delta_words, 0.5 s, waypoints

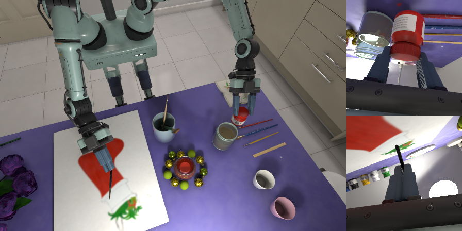R -215 605 169, 44 48 -76, 90 -20 39, 4. L 262 584 370, 3 71 -71, 100 1 5, 46. Camera 690, 0 85 52, 100 0 0

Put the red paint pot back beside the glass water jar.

R left 17 up 36 away 58 tipnear 13 ccw 14 tipright 7 close 4 L right 37 down 4 near 99 ccw 22 tipright 1 close 10
